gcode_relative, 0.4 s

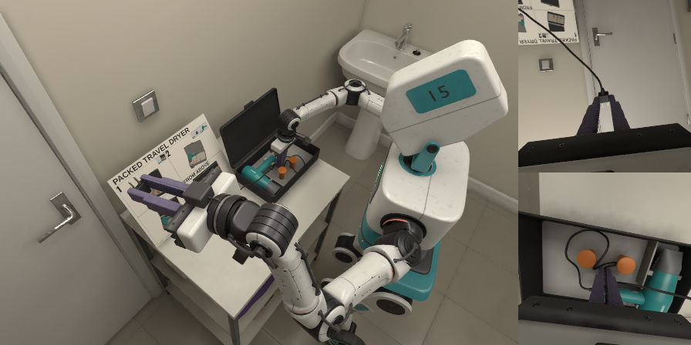R 513 -124 33, 7 0 -100, 21 98 1, 4. L 547 516 624, 97 -3 -24, 3 100 0, 23. Base. Camera 220 748 1106, 26 -57 -78, -90 -43 2

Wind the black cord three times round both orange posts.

T1 G91 G1 X-7.8 Y-41.5 Z17.4 A-1.6 B-8.5 C7.2 S0.1
T2 G91 G1 X-5.8 Y-34.1 Z13.9 A0.0 B0.0 C-2.8 S0.2
